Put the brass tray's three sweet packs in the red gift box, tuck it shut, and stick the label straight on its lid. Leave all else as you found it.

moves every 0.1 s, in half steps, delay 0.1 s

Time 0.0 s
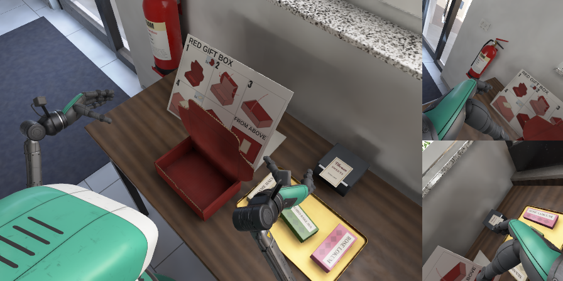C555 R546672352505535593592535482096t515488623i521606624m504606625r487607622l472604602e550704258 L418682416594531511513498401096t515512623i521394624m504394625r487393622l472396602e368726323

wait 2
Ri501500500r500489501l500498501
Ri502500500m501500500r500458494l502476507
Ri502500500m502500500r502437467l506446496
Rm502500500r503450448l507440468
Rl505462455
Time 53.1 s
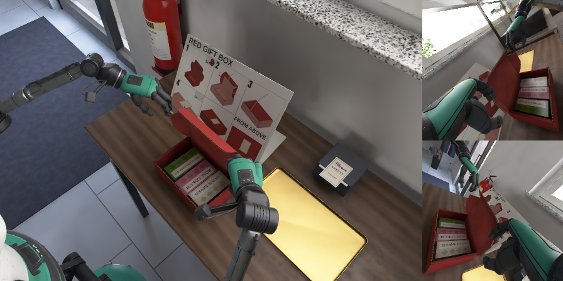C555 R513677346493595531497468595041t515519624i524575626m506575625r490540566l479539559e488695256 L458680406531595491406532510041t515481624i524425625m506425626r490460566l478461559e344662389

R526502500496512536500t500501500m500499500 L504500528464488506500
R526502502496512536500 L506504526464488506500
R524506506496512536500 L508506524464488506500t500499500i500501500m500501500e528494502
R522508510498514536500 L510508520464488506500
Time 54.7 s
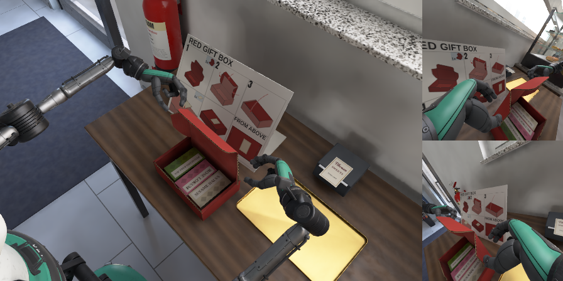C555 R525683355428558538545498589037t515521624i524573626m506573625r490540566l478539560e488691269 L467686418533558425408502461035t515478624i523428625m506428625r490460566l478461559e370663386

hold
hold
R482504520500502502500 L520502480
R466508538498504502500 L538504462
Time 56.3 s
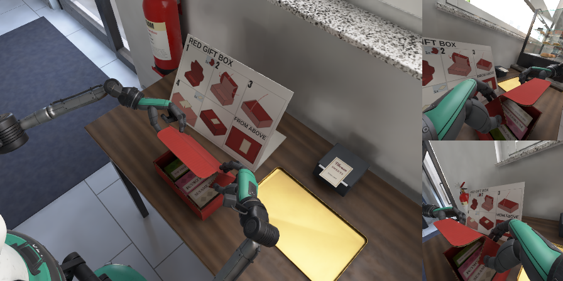C555 R504692355438562548546480586038t514521625i524573626m506574625r490540566l478539560e470708259 L467694396541563433409519463038t514480624i524427625m507427626r490460566l478461559e349675384

R480538478510500488500t503502500m500498500e476516446 L478542482510500488500t504498500
R484542478512500488500m500497500e474514452 L478544486512500488500
R488544480512500488500t503503500e466514466 L480546492512500488500m499503499
R492542484510500490500m499495500 L482544496510500488500m499504499
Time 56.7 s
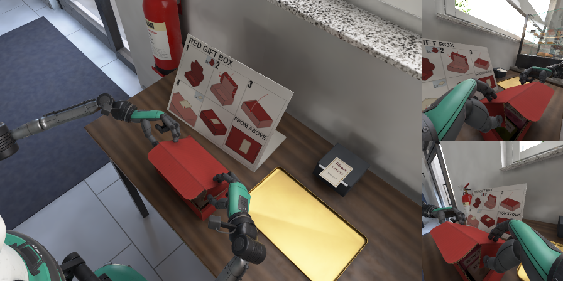C555 R500700350444564553544468584039t515520625i524572626m507575626r490540566l478539560e463712249 L462702392547564439412532465038t515480625i524428625m507425626r490460566l478461559e341681380

R496528490506500494500t503503499m499495499 L488530498t502497500m499505499
Rm499495499 L496514500502500498500t500499500m499505499
Lt498501500
Rm499495499 L500502502
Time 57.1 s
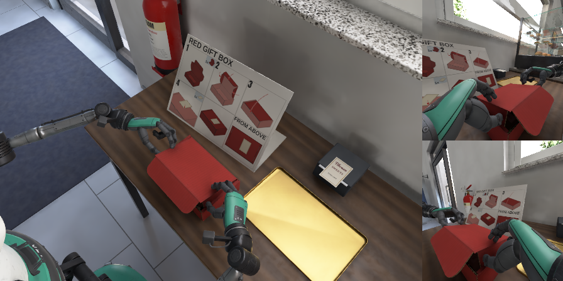C555 R499706348448564556542462582036t516522624i524572626m507573626r490540566l478539560e458714246 L459708391550564442414538467035t517477625i524428625m506427626r490460566l478461559e339685377

hold
Rm499496498 L498496504500498502500t499501500i500499500
Rt499499500 L490468514502494508500
L482436522506488514500t500502500i500498500m500500499
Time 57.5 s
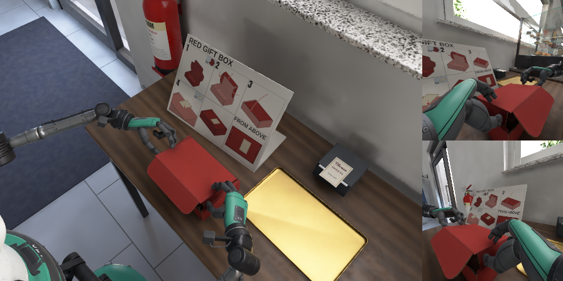C555 R499706348447564556542462582034t517523624i524572626m506572626r490540566l478539560e458714246 L459708391550564442414538467036t515479624i524428625m506428625r490460566l478461559e339684378

Rt499499501 L482426504514482516500m501496500
Rt499499501 L488434480520478516500t500502500i500498500m501495501
L500446462524476516500t500502500i500498500m500496501
Rt499500500 L512456454524476514500t500502500i500498500m500497500
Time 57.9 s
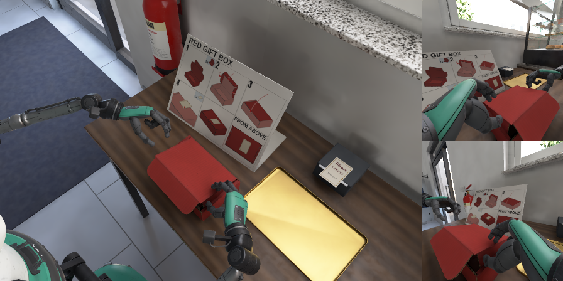C555 R499706348447564556542462582035t516521625i524572626m506572625r490540566l478539560e458714246 L456695393550574455414533460040t515481624i524426625m506427625r490460566l478461559e331671383

Rm500498500 L522468450524476512500t500502500i500498500m500498500
L530478448526474512500t500502500m500498500
L540484446526474512500t500503500i500498500m500498500
Rm500498500 L544488444526474512500i500498500m500498500
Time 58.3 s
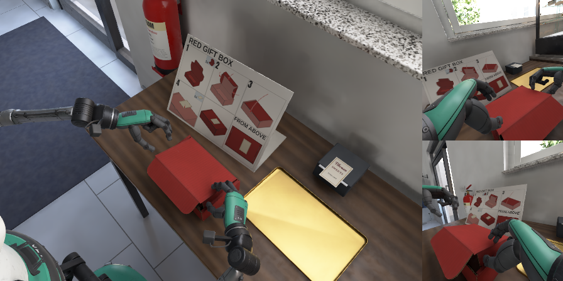C555 R499706348447564556542462582035t515521625i524572626m506572625r490540566l478539560e458714246 L460688382548585477419533452044t515483624i524423625m506423625r490460566l478461559e333666385

L548490442524474512500t500503500i500498500m500498500
R502498502498500502500 L550492442524476512500i500498500m500498500
R514480512492500508500m500499500 L550496444524476514500t500502500i500498500m500497500
R530464522488498514500t500499500i500501500m500501500 L552500444526476514500t500502500i500498500
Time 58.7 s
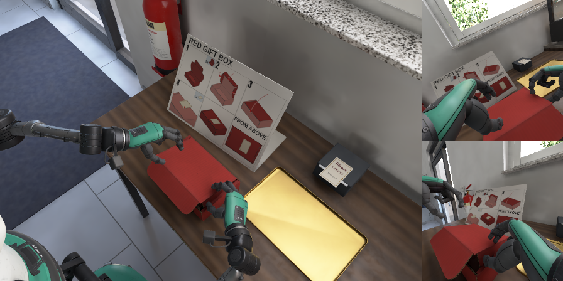C555 R499706348447564556542463583035t515521625i524572626m506571625r490540566l478539560e459713246 L470686370543590501425536444050t515486624i524421625m506421625r490460566l478461559e353672386

R548468532482496516500 L554502444526476514500t500502500i500497500m500498500e630494471
R560486537476496516500t500498500i500502500m500503500 L552502448524478514500t500502500i500498500e620486465
R570506539472494516500t500498500i500502500m500504500 L532500468514486508500m500499500
R572524539472492516500m500503500 L510500488
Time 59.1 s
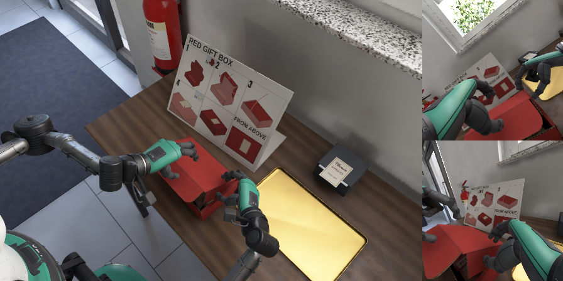C555 R508700354439564546544479587037t515520625i524573626m506572625r490540566l479539560e472707255 L480686360532591525432540439055t515488624i524418625m506418625r490460566l478461559e379671380

R558542536476492512500t500498500i500502500m500503500
R538556530482496506500t500498500 L498500500500500500500
R518566518490498502500
R504564508 L500500498
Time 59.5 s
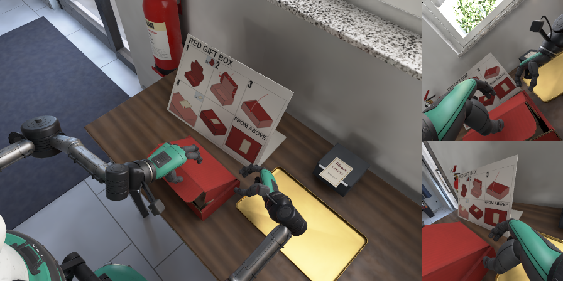C555 R520709361430564531540499592043t515518625i524576626m506576625r490540566l479539560e484695268 L482685359530591527433541438056t515489624i524418625m506418625r490460566l478461559e382671379

R496540504
R496514502
hold
hold
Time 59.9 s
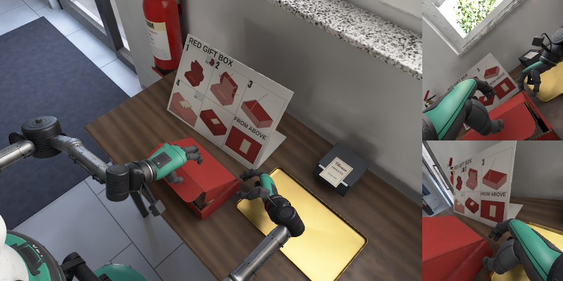C555 R521717362429564530540500592044t515518625i524576626m506577625r490540566l479539560e484695269 L482686358530591528433541438056t515489624i524418625m506418625r490460566l478461559e382671379

R496500498 L494516488500504502500
R490502496 L488532478500506502500t500498500i500502500m500502500
R486504496 L494536486502504500500t501495500
R488502496 L504532500502502498500t500498500
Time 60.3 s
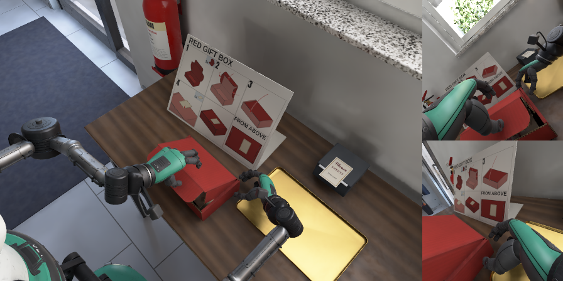C555 R520718362430564530540500592044t515518625i524576626m506577625r490540566l479539560e483696269 L480689356530592527431540440055t515488624i524418625m506418625r490460566l478461559e381673378

R492502498 L512532510502500496500t501496500i500502500m500502500
L516528514504500494500t501488499i500506500m500506499r500500498l501499498
L516528516506500492500t502478496i499510499m500510498r500500497
L516526516508498490500t503474495i499512498m500511497r500500497l501500497
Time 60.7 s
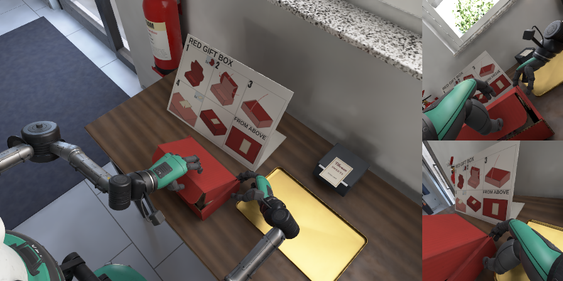C555 R518718361430564530540500592044t515518625i524576626m506577625r490540566l479539560e482697267 L482695357532591528431542441051t514486624i524421625m506421625r490460566l478461559e380675378

L512524514510498488500t503476494i499511498m500510498r500500497l501500498e496506500
L508524510512500488500t502489498i500504500m500504500r500500497l500500498
Ri500496499 L502528504512500488500t502493499r500500497l500500498
Ri500495499 L496530498510498490500t501498500i501498501m500498502r500499498l500499498
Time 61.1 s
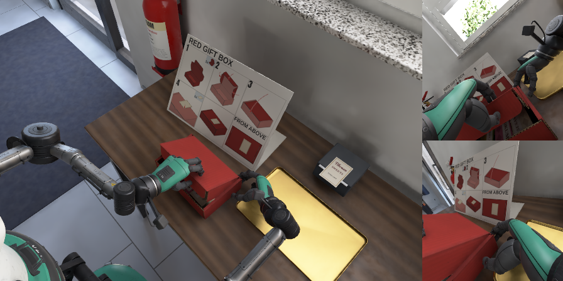C555 R518718361430564531540500592046t515518625i524580626m506577625r490540566l479539560e482697268 L484699359539585534435552444026t514473623i523432624m506432623r490460562l479460556e379677378

Ri500494499 L492526494500500500500t501499500l500499499
Ri500493499 L492522494490500512500i500499500m500499501r500499500
Ri500493500 L494512496484500518500t500498500i500501500m500501499r500500501l500501501
L494504494482500520500t500498500r500501500
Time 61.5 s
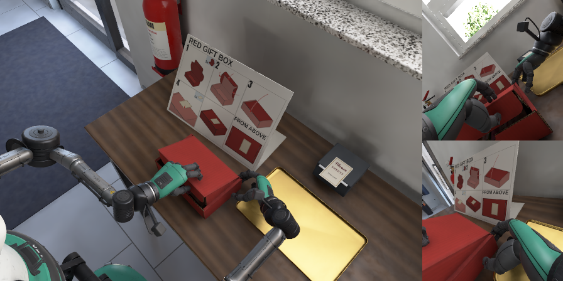C555 R518718361430564531540500592045t515517625i524579625m506577625r490540566l479539560e482697268 L482704357540585535436553445032t515476624i523430625m506429625r490459560l478459554e377680377

Ri500493500 L494498494482500520500t500497499i499500500m500501499r500501500
L494498494484500518500t500499499i499499500m500500499e510488502
L496500496490500512500t500501500i500498500m500499500
Lt500502500
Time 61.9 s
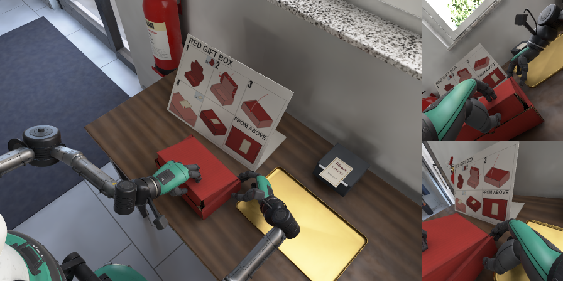C555 R518718361430564530540500592043t515517625i524574625m506577625r490540566l479539560e482697268 L481705356528593524430537439033t515476623i523429625m507427624r490460560l478460555e379678377

Ri499499500 L498500498i500499500
Ri499500500 Lm500501500
Ri500501500 L498502498t500501500i500498500m500500499
L494508494t500504500i500496500m500497500r500500502l501500502
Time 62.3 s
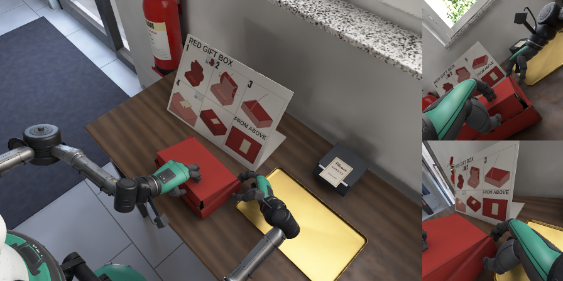C555 R518719361430564530540500592043t515517625i523573625m506577625r490540566l479539560e482697268 L480705356526594523429534438036t514477623i523427625m507426624r490460560l478460555e379678377

Ri500501500 L488516490498500502500t500505501i501495500m500497501r500500503
Ri500502500 L488522490496500504500t500506501i501494500m500496501r500499503l501501502
L490526492496500504500t501505501i501495500m499497501r500499503l500500502
L494528496i500498500m499498501r500500502l500500502
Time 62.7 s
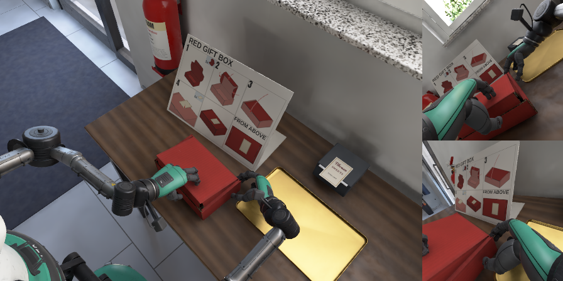C555 R518718361430564530540500592044t515517625i523575625m506577625r490540566l479539560e482697268 L478708354524595521428532438048t514483624i524420625m507420625r490460563l479461557e378679376

L496528498498500502500i500501500r500500502
L496526500t500501500l500500501
L498522500l500500501
L500514502m500501500
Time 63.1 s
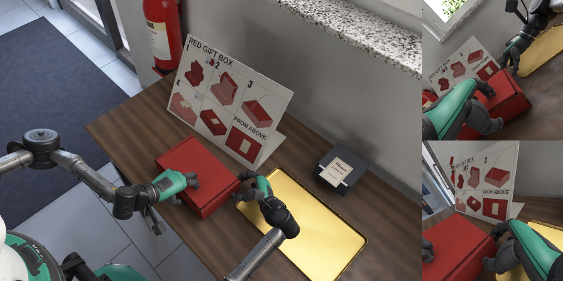C555 R518718361430564530540500592044t515517625i523576625m506577625r490540566l479539560e482697267 L477713353523595520428531438051t515485625i524420625m506418626r490460565l479461559e377681376

Lm500502500
hold
L500504500
R504494500 Lm500502501
R518462496
R526428494m500499500 Lm500503500
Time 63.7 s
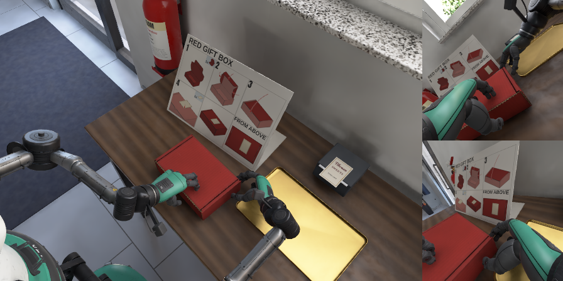C555 R518718361430564530540500592044t515517625i523576625m506577625r490540566l479539560e482697268 L477714353523595521428531438051t515486625i524420625m506418625r490460566l479461560e377682375

R502416502
R468428514498500498500t500503500i500498500m500498500
R438452527498504496500t500504499m500499500r500500499 Lm500503500
R422474535498506496500t501511498i500495499m500496499r500500498l500500498
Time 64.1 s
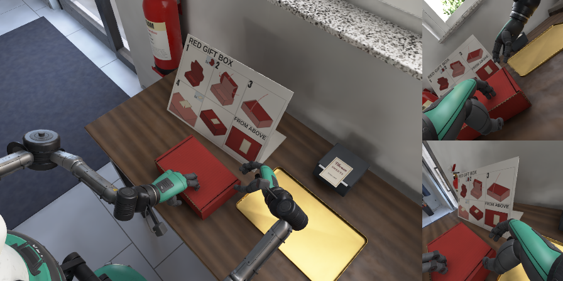C555 R518703362430565530540500592043t515518625i523576625m506576625r490540566l479539560e485694268 L478714353523595521428531438051t515486625i524420625m506419626r490460566l479461560e377682375

R418488539498506496500t500503500i500496500m500496500r500500499l501500500
R422492537496508494500t500506500i500497500m500497500l501500500 Lm500504499
R422494535496508494500t499498501i500500501m500500501r500500501l500500501
R422494535496508494500t500503500i500496500m500496500
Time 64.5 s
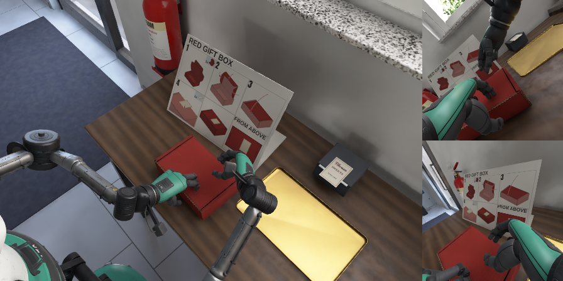C555 R502699370435569532545501589032t515525624i523571625m506572625r490540565l479539559e478700268 L477714353523595521428531438051t515486625i524420625m506419626r490460566l479461560e377682375

R422496535496508494500i500495500e484510502
R422496533496508494500t500504500i500494500m500495500e490506500
R422494533498508494500t500503500i500495500m500496500e490504504
R420494535498508494500t500503500i500495500m500496500e498498508
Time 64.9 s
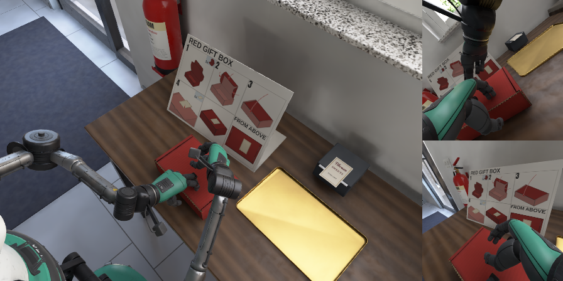C555 R485698377440573534550501586024t515528624i523566625m506568625r490540566l478539559e474702269 L477714353523595521428531438051t515486625i524420625m506420625r490460566l479461560e377682375

R420494535496508494500t500503500i500496500m500495500e502494514 Lm500503500
R422492535496508494500t500503500i500495500m500496500e504490520
R426492533498506494500t500503500m500495500e502486524
R430494531498506494500t500504500i500497500m500495500e506482526
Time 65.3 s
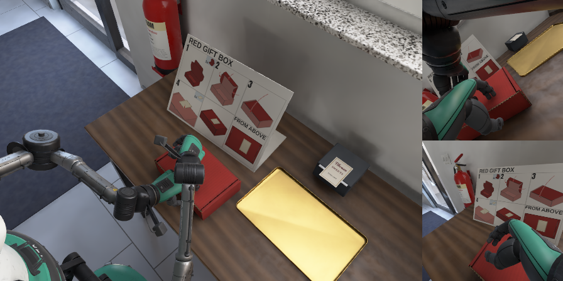C555 R468697385446576536556501583015t515531624i524560626m506562625r490540566l478539559e474701272 L477714353523595521428531438051t515486625i524420625m506420625r490460566l479461560e377682375

R438494527498504496500t500504500i500498500e510480526
R448494522498504498500t500504500i500498500m500497500e512480524
R456496520498504498500t500504499i500496499m500498499e512478522
R464496516t500510497i499494498m500495498r500500497l501501498e512480520
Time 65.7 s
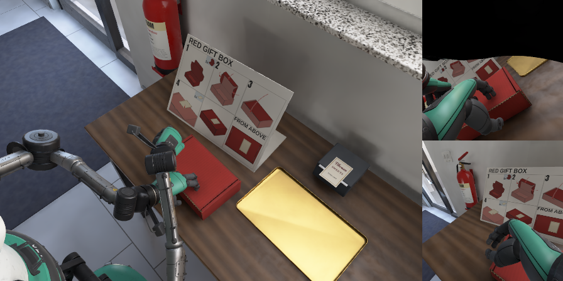C555 R455696391449578536559500581006t516536624i524557626m506557625r490540566l478539559e476697277 L477714353523595521428531438050t515486625i524420625m506420625r490460566l479461560e377682375

R480498508500500498500t499500500i500499500m500499500r499500500l501500500e508488512
Rt500503500i500499500m500499500r500500499l500500499e502496504
R500498500500500500500t500496502i501503501m500503501r500500502l500499501 Lm500502500
Rm500502501l500500501
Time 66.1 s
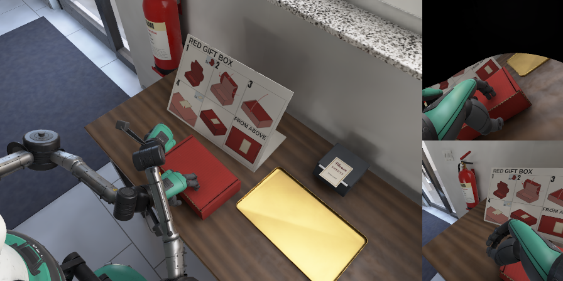C555 R450696393451579537559500580000t515540623i523554625m506554624r490540565l479539559e478695280 L477714353523595521428531438050t515486625i524420625m506420625r490460566l479461560e377682375

R504494498r500500501
R534468496i500501500
R566442489500500498500t500499500m500501500
R586444481502504492500
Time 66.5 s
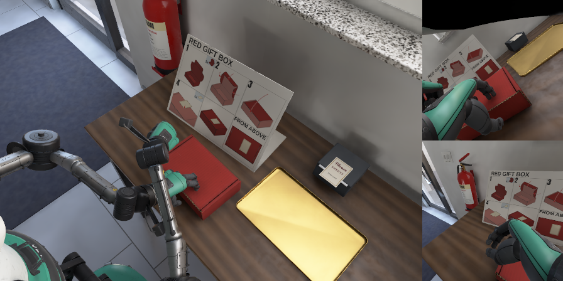C555 R455691393451579537560500580004t515537625i524556625m506556625r490540566l479539560e479693280 L477714353523595520428531438050t515486625i524420625m507420625r490460566l479461560e377682375

R594460473506508486500t500498500i500502500m500501500
R596476467508510478500m500501500
R596488463510512472500t500498500i500502500m500502500
R594498461510514470500e531494440 Lm500501500
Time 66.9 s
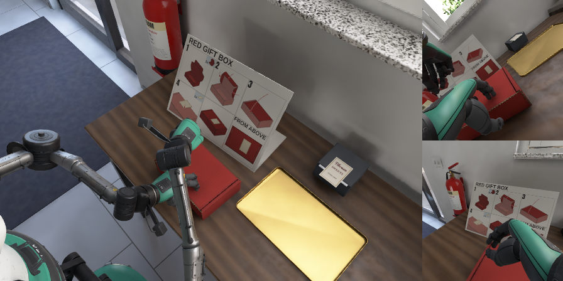C555 R475684387464583543564488576007t515536625i524558625m506558625r490540566l479539560e487689275 L477714353523595520428531438050t515486625i524420625m506420625r490460566l479461560e377682375

R592504461510514472500t500498500i500502500m500502500 L500494502t500499500i500502500m500503500
R592506461510514470500 L496466510494504500500t500496499e492482516
R592510461510514470500t500498500i500502500m500502500 L494438524490506498500t500489499i499505500m500504499r500500498l500500498e482470526
R592512461510514470500m500501500 L490444538484510498500t501480496i499509499m500508498r500500497l501500497
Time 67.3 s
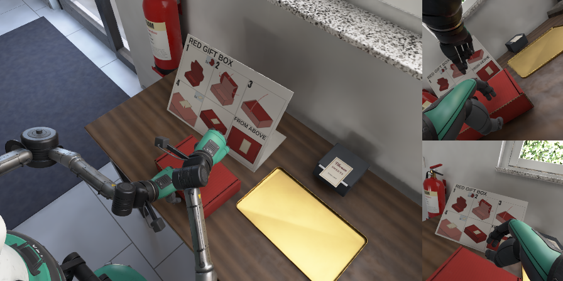C555 R496684378488585552566468568011t515534625i524560625m506560625r490540566l479539560e492689262 L477710354524596517427529438046t515483624i524422625m506423625r490460566l479461559e376680377

R590514461510514470500t500498500i500502500m500502500 L488464546478514498500t500498500i500504500m500504500r500500501l500500501
R590520461510514470500t500499500m500501500 L488476550476514498500t500501500r500500502l500500501
R592520461510514470500t500498500i500502500m500502500 L490478552478514496500t500498500i500503500m500503500r500500499l500500499
R592522459510514470500t500499500m500501500 L492480552478514496500t500501501i500503500m500502500r500500501l500500501
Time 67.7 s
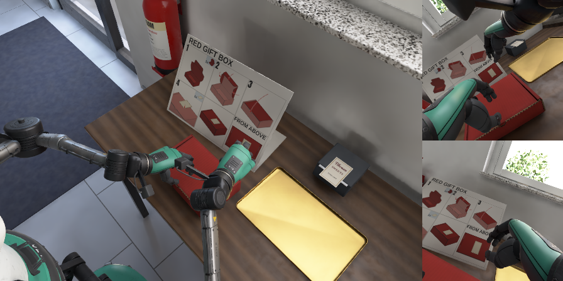C555 R517688370512581558563449558015t515532625i524562625m506562625r490540566l479539560e494689249 L475702364526597500422521441033t515475623i523427625m506428625r490460565l478461559e367676382

R592524459512514470500t500498500i500502500m500502500e492508456 L492484552476514498500t500496500m500503500r499500500l501500500
R592526461512514470500i500501500 L494486552476514498500t499503502m500500501r500500502l500500502e466478514
R592526463510516470500t500498500i500502500m500502500 L496488554478514496500t500498501i500503501m500504501r500500501
R594528465510516470500i500501500 L498488554478514496500t500498500
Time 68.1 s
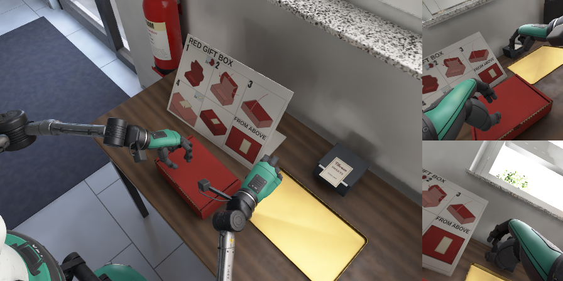C555 R538692362535571561555432548019t515530625i524564625m506564625r490540566l479539560e492691239 L474699374526595482416513447028t515474624i523430625m506430625r490460566l479461559e358672385

R594530467512514470500t500498500i500502500m500502500 L498492554476514498500t500495500i500504500m500505500
R594530469512514470500m500501500 L500492556476514496500t500497500i500504500
R594530471510516470500m500501500 L502494554476514496500t500492498i500505498m500504498r500500498l501500499
R588534479508514474500 L502494554476514496500t500499500i500502500m500502500r499500500l501500500
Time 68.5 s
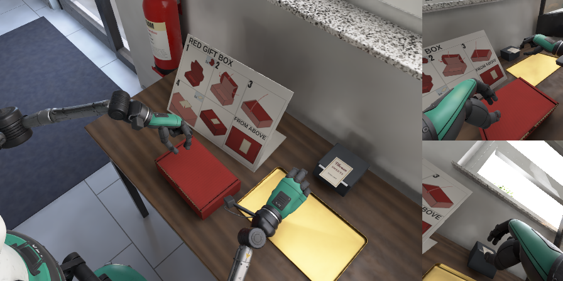C555 R559697355555556562542417537023t515528625i524566625m506566625r490540566l479539560e484699241 L474697386526589463412506454019t515469624i523435626m506436625r490460566l478461560e356670387

R576538489506510480500 L502492554478514496500t500497500i500504500m500504500
R556538500504506488500 L500494554478514496500r500500501
R538532506502504494500 L500494550478514496500t500497500i500505500m500505500
R520516504 L500496530486510498500m500502500
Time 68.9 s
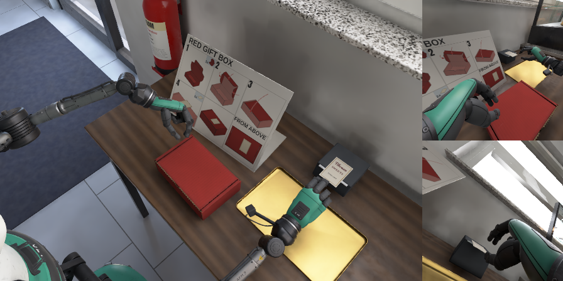C555 R574705353565546560534411532023t515528625i524566625m506566625r490540566l479539560e470707262 L474696398523581446408501462011t515466624i523440625m506440625r490460566l479461560e361670386

R506504502502502500500 Lt500492498i500504499m500504499r500500499l500500499
L500498498t500499500i500502500m500502500r500500499
Lt500497499i500502499m500502499
Lt501490496i499506498m499505497r500500498l500500498
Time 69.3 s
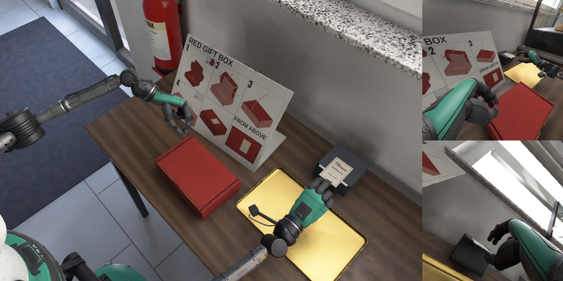C555 R576706353566546560534411531023t515528625i524566625m506566625r490540566l479539560e468706268 L474695400521579442406500465003t515461623i523444625m506444625r490460565l479461559e365669385

Lt500501500i500499500m500500501r500500501l500500501
R508502506t501504500i500499500m500499500 Lt500496499i500502500m500502500r500500499l500500499
R518510518t501508498i499497499m500497499r500500498l500500498 Lr500500497l501499497
R524512528t500501500i500499500m500499500r499500500l501500500 Lt501491497i499505498m500505497r500500497l501499497
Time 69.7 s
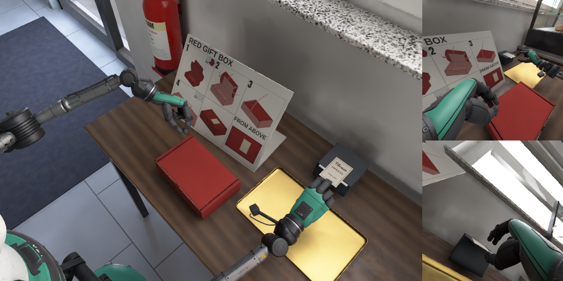C555 R577707354566546560534411531021t515530624i524565625m506565625r490540566l479539560e468706269 L474695400522579442406500465000t515458622i523446624m506446624r490460565l478461558e365669385

R526512530t500503499i500498500m500498499r500500499 Lt500506502i500497501m500497501r500500502l500500502
R526508528t500499501i500500501m500499501r500500501l500500501 Ll500501503
R524502524t500499500i500501500m500500501 Lr500500502
R516498516t500503499i500498499m500498499r500500499l500500499 Lr500500501
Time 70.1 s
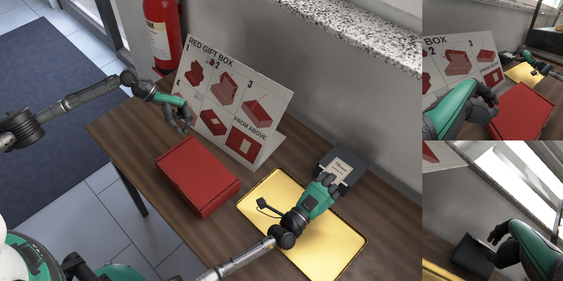C555 R583709360566545560534411530016t515533624i524564625m506563625r490540566l479539560e473699279 L474696400522579442406500465002t515461624i523444625m506444625r490460565l479461559e365669385

R508498506t500501500i500497500m500497500r500500501l501500500
Rt500502500i500499500m500498499r500501500
Rt500505499i500498500m500497499r500500499l500500499
Rt500502500i500496500m500496500r500500501l500500501
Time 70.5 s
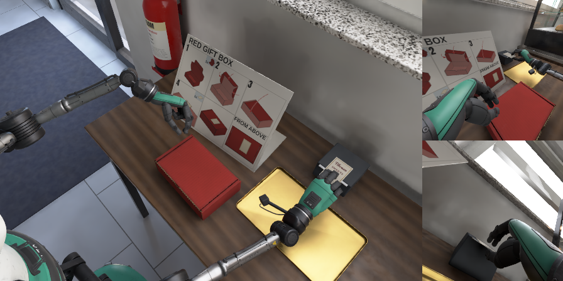C555 R585709362566546560534411530012t515534624i524562625m506561625r490541566l479539559e475695282 L474696400522579442406500465004t515463624i523443625m506444625r490460566l479461559e365669385

Rt500502501r500500501l500500501
Ri500496500m500497501r500500501l500500501
Rt500503500i500495500m500496500
Rt500505500i500495500m500495500
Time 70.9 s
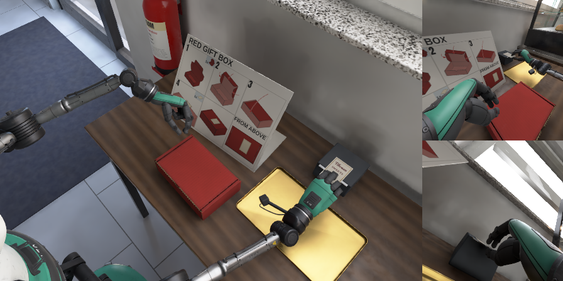C555 R584709362566546560534411531005t515537624i524557625m506557625r490540566l479539560e475695282 L474696400522579442406500465004t515463624i523443625m506444625r490460566l479461559e365669385

Ri500495500m500495500
Rt500504500i500496500m500496500
Rt500502499i499499499m500499499r500500499
Rt501507497i499497498m500497497r500500498l501500498
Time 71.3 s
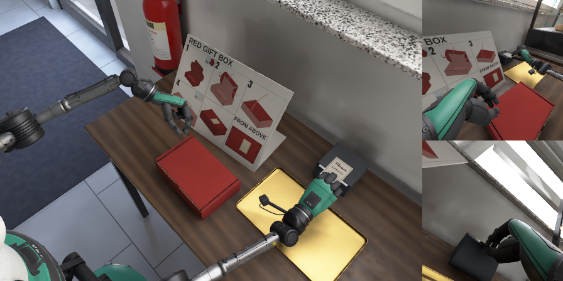C555 R584709362566546560534411531000t515539625i524553626m506553626r490540566l478539560e475695282 L474695400522579442406500465004t515463624i523443625m506444625r490460566l479461559e365669385

Rt501512495i498496497m499495496r500500497l501500497
Rt501510496i499495498m499495497r500500497
Rr500500497l501500497
Rr500500497
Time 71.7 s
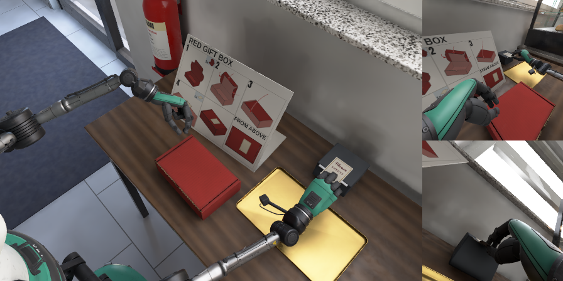C555 R585709362566546560534411531000t515541624i523553625m506553625r490540563l479539557e475695282 L474696400522579442406500465004t515463624i523443625m506444625r490460566l479461559e365669385

Rr500500497l501500498
Ri499495498r500500497l500500498
R498492498l500500498
R496480496r500501497l500500498
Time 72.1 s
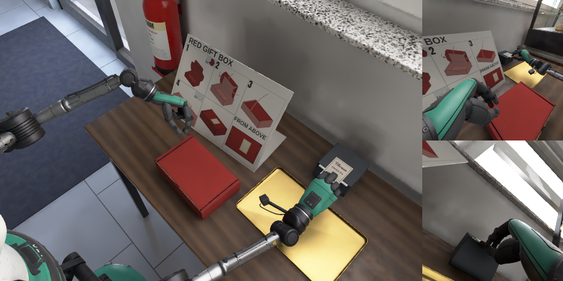C555 R585709362566546560534411531000t515542623i524553625m506553625r490540560l479539555e475695282 L474696400522579442406500465004t515463624i523443625m506444625r490460566l479461559e365669385

R494464492
R490450488l500501498
R486442486
R486438486m500495498r499501499l500501499
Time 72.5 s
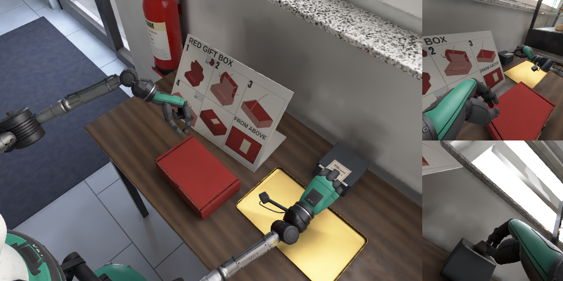C555 R583701360566546559534411531000t515542623i524553625m506553625r490541557l479540552e475698277 L474695400522579442406500465004t515463624i523443625m506444625r490460566l479461559e365669385

R476440490
R454446494
R428464503502500498500r500502499l500501500e513508426
R406486513e480524458
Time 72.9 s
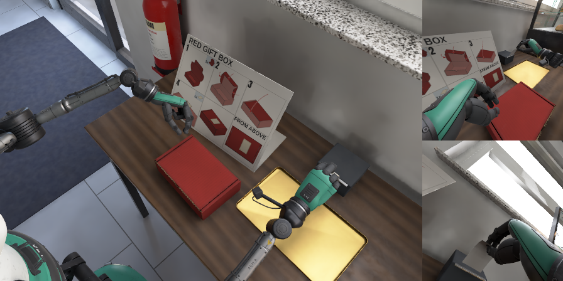C555 R576689358566546559534411531000t515542623i524553625m506553625r490542557l478541551e481700261 L474696400521579442406500465004t515463624i523443625m506444625r490460566l479461559e365669385

R394496521504500496500e454536482
R392496521504500494500e442538492
R394492519504500494500
R394490515504500496500
